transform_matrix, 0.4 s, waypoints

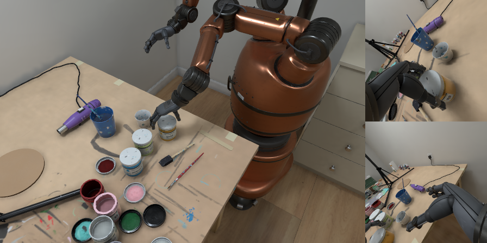R 526 -119 216, 30 89 -35, 91 -38 -18, 81, tips 13 -10 103, 18 89 104, 3 90 105, -11 90 102. L 539 174 78, 0 -1 -100, -100 -3 0, 81, tips 13 11 103, 17 -89 104, 3 -90 105, -11 -90 102. Camera 599 828 784, -13 -67 -74, -98 19 0
right matrix: 0.296 0.907 0.301 0.526 0.262 -0.380 0.887 -0.119 0.918 -0.184 -0.350 0.216; gripper: 0.081; thumb: 0.013 -0.010 0.103; index: 0.018 0.089 0.104; middle: 0.003 0.090 0.105; ring: -0.011 0.090 0.102
left matrix: 0.033 -0.999 0.004 0.539 -0.999 -0.033 -0.008 0.174 0.008 -0.003 -1.000 0.078; gripper: 0.081; thumb: 0.013 0.011 0.103; index: 0.017 -0.089 0.104; middle: 0.003 -0.090 0.105; ring: -0.011 -0.090 0.102

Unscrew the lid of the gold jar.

right matrix: 0.296 0.906 0.301 0.526 0.261 -0.380 0.887 -0.119 0.919 -0.184 -0.349 0.215
left matrix: 0.033 -0.999 0.003 0.539 -0.999 -0.033 -0.008 0.174 0.008 -0.003 -1.000 0.078; gripper: 0.071; thumb: 0.013 0.004 0.105; index: 0.017 -0.079 0.106; middle: 0.004 -0.081 0.105; ring: -0.011 -0.082 0.103
